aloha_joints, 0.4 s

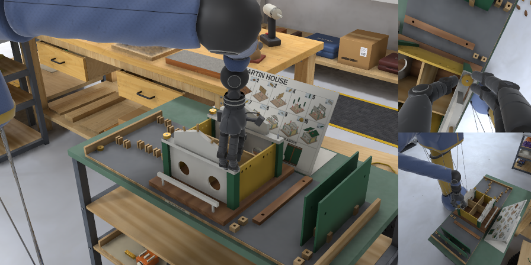R joints 94 64 -117 108 -67 -6 -70, 642 -474 197, -1 -1 -100, -92 -39 1, 27, tips 0 -25 177, 15 24 178, -15 24 178. Torso joints 885. Base. Camera -241 -1312 968, 58 65 -49, 73 -68 -3
[1.636, 1.114, -2.049, 1.892, -1.170, -0.109, -1.221, 0.18, 0.000, -0.025, 0.177, 0.015, 0.024, 0.178, -0.015, 0.024, 0.178, 0.885, 0.000, 0.000, 0.000]

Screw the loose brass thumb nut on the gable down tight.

[1.642, 1.115, -2.062, 1.907, -1.161, -0.122, -1.616, 0.09, 0.000, -0.018, 0.177, 0.015, 0.021, 0.178, -0.015, 0.018, 0.178, 0.885, 0.000, 0.000, 0.000]
